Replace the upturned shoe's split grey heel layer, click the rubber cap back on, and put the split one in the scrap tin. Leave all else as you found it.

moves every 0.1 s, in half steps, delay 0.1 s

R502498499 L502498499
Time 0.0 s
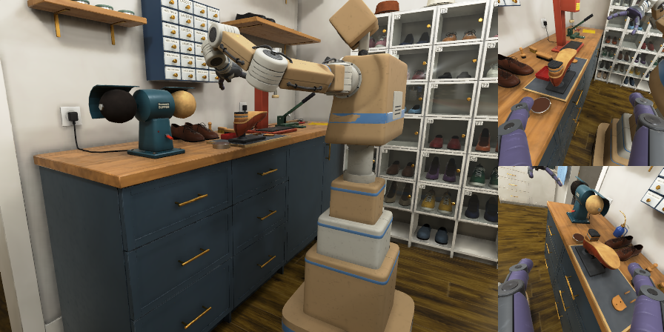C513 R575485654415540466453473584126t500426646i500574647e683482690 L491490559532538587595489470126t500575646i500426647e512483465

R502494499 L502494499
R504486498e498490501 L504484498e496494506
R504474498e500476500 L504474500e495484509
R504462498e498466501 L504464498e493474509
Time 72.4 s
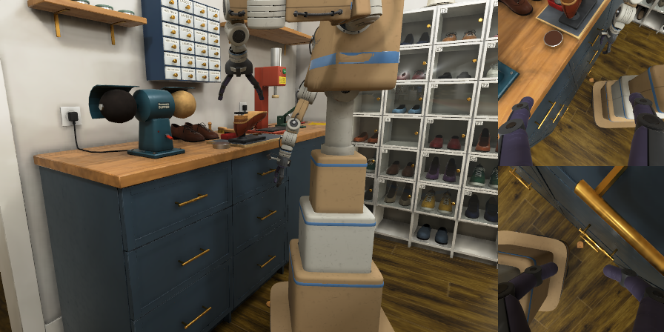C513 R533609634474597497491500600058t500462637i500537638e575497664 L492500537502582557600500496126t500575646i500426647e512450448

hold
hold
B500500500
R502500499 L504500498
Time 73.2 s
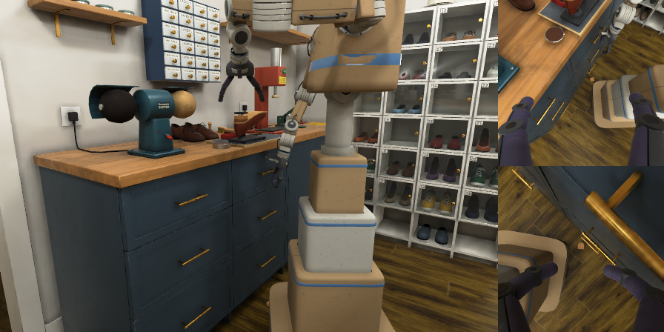C513 R532611632475597497489500599058t500462637i500537638e575499663 L492502535501582557600500498126t500575646i500426647e514453447

R502532499e513542495 L504532498e499542503
R502536499e513546495 L504538498e499546503
R502542499e511550491 L501542497e499550503
R500548500e511552485 L501548497e500554504
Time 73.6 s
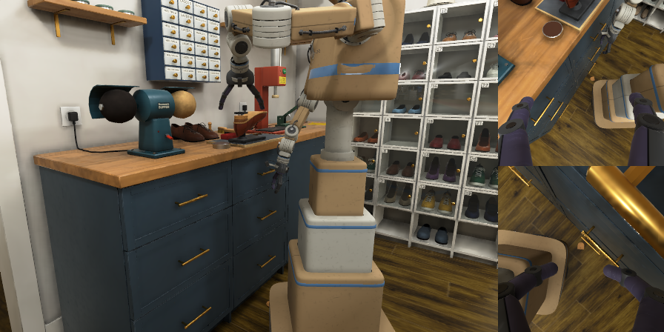C513 R532618632475597497489500599058t500462637i500537638e578508662 L493510535501582557600500498126t500575646i500426647e514461448

R502548499e509550485 L504548498e501552502
R502542499e507546491 L504542498e499548503
R502536499e507544495 L502534499e499542503
R502534499e507542497 L502534499e499542503
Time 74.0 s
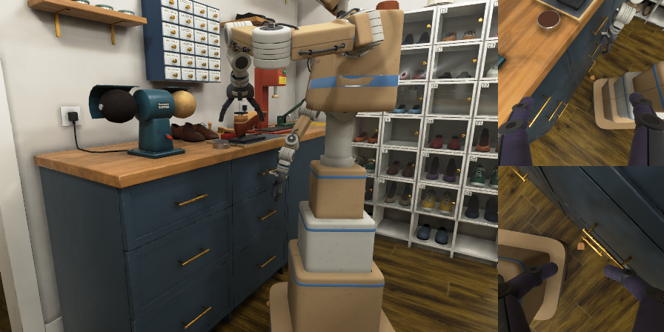C513 R532630632475597497489501599058t500462637i500537638e581521660 L493521535501582557600500498126t500575646i500426647e514475448

R500536500e505544496 L502538499e499544503
R502540499e504546494 L502540499e499546503
R502536499e505542496 L502536499e499542503
R502538499e504544494 L504538498e498544501
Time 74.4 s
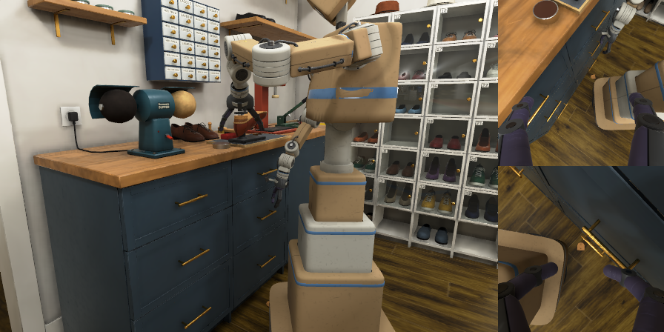C513 R532639632475597497489500599058t500462637i500537638e582530659 L492530535501582557600500498126t500575646i500426647e514485448

R502538499e505544496 L504538498e498544501
R502538499e504546494 L502540499e499544503
R502538499e504544494 L502538499e499544503
R502536499e505542496 L504536498e499542503
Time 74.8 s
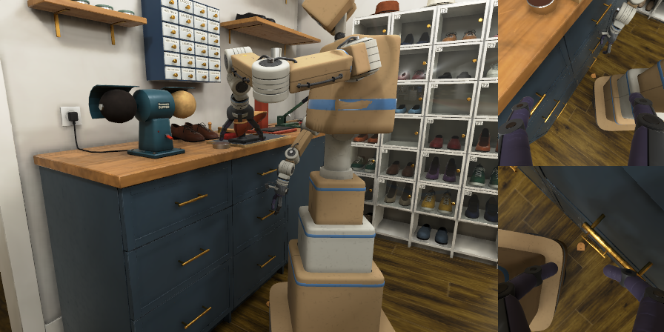C513 R532647632475597497489501599058t500462637i500537638e583538658 L492538535501582557600500498126t500575646i500426647e514492448

R500536500e505544496 L504538498e498542501
R502536499e503544497 L502536499e496542502
R502538499e503544497 L502538499e497544503
R502536499e505544496 L502536499e496544502
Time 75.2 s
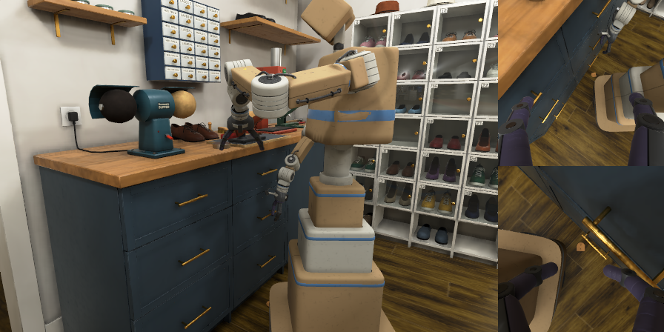C513 R532655633475597497489500599058t500462637i500537638e584547657 L493547535501582557600500498126t500575646i500426647e513501449

R501540497e504546494 L502540499e498546501
R501540497500500500500e502546495 L502540499e496546502
R502540499e504546494 L502542499e498548501
R502538499e504544494 L502538499e498546501
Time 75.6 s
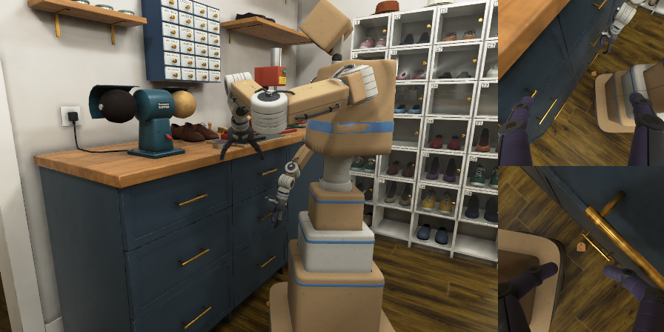C513 R532665632475597497489501599058t500462637i500537638e585557657 L493556535501582557600500498126t500575646i500426647e513511449

R502538499e502544495 L504538498e496544502
R500536500e503542497 L502536499e496542502
R502540499e504544494 L501540497e496546502
R502538499e504544494 L502540499e496546502
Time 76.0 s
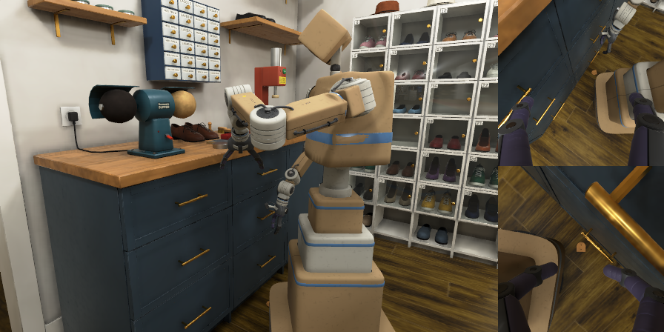C513 R532673632475597497489501599058t500462637i500537638e587566656 L493565535501582557600500498126t500575646i500426647e512521449

R500538500e504544494 L502538499e496544502
R500540500e502544495 L502538499e496544502
R503540501e502544495 L502540499e496546502
R502538499e504544494 L502540499e496546502
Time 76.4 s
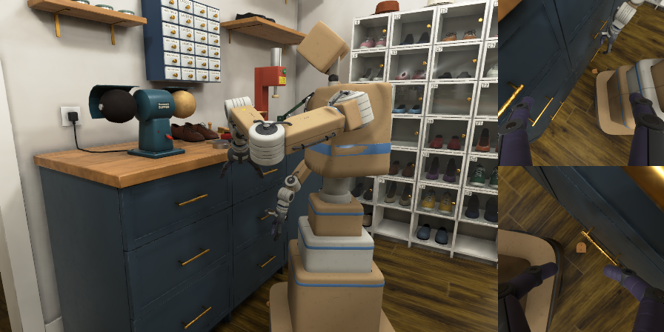C513 R532682632475597497489501599058t500462637i500537638e587575655 L493574535501582557600500498126t500575646i500426647e512531449

R502536499e504542494 L504536498e496544502
R502534499e504542494 L504534498e496542502
R500536500e504542494 L502536499e496542502
R500536500e504544494 L500536500e494542500
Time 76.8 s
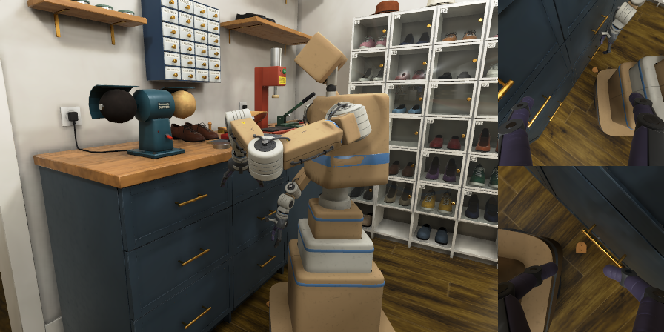C513 R532691632475597497489501599058t500462637i500537638e589584653 L493583535501582557600500498126t500575646i500426647e511540449

R500540500e505546491 L502540499e496546500
R502540499e504546490 L502540499e496546500
R500536500e505544491 L501536497e496542500
R500534500e505542491 L502534499e494540500
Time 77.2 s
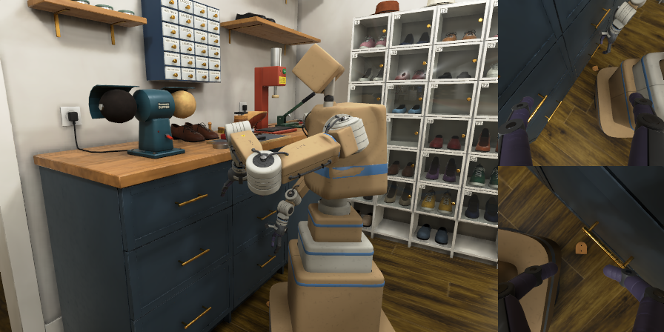C513 R532700632475597497489501599058t500462637i500537638e590594652 L493592535501582557600500498126t500575646i500426647e510550449

R500532500e508542493 L502532499e494538500
R499524498e510538494 L502524499e492532501
R499518498e510530492 L502518499e494524500
R500510500e508520488 L502510499e496514500
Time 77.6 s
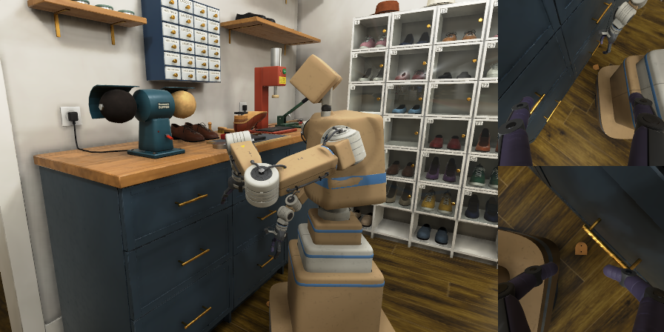C513 R532707632475597497489501599058t500462637i500537638e592603650 L493599535501582557600500498126t500575646i500426647e508558449

R500504500e505510487
hold
hold
hold
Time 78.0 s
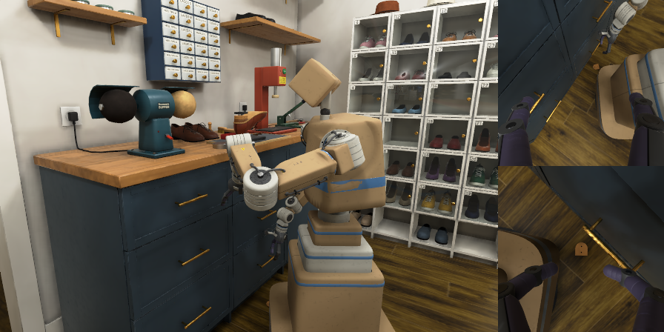C513 R532709632475597497489501599058t500462637i500537638e594605648 L493600535501582557600500498126t500575646i500426647e508560449

hold
R508498503
R516498508
R526498515501500502500
R531498518
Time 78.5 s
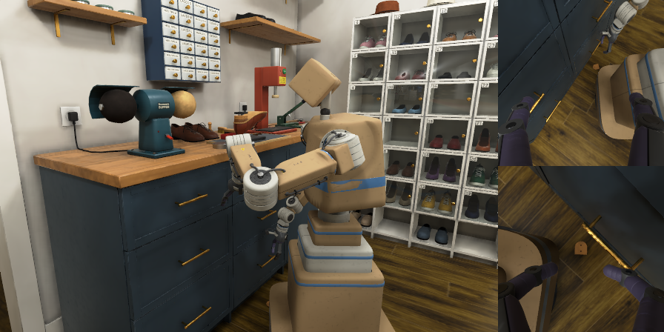C513 R533709633475597497489500599058t500462637i500537638e595605649 L493600535501582557600500498126t500575646i500426647e508560449

R528498515
R520500511500498500500
R511500506
hold
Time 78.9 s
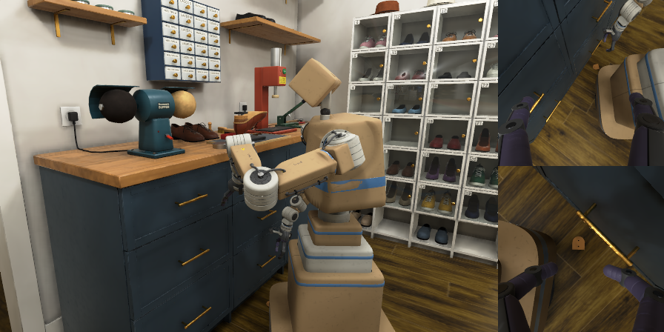C513 R539709637474597497488500599058t500462637i500537638e598603651 L493600535501582557600500498126t500575646i500426647e508560449

hold
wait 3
R498498501
hold
hold
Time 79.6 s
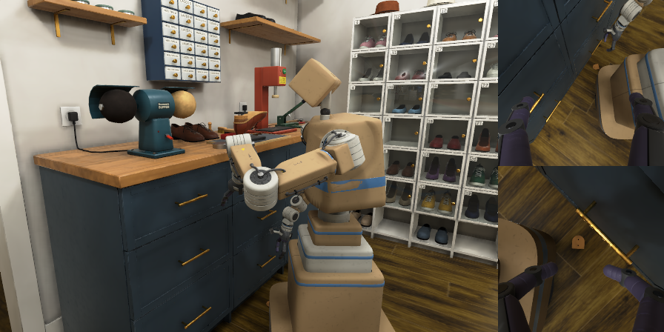C513 R539709637474597497488500599058t500462637i500537638e598602651 L493600535501582557600500498126t500575646i500426647e508560449

R500496500
hold
R502498499 L502500499
R502506499e505512485 L502506499e500510500
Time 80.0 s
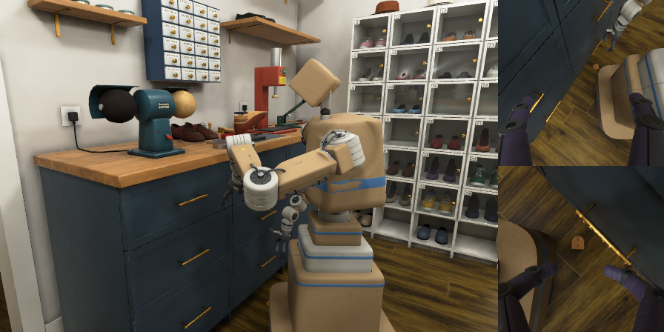C513 R539709637474597497488500599058t500462637i500537638e598602651 L493600535501582557600500498126t500575646i500426647e508560449

R504520498e510528472 L502520499e498524501
R504534498502500499500e510542468 L502536499e496538500
R502544499e506550467 L502546499e495546498
R502548499e504552468 L502550499e495548498
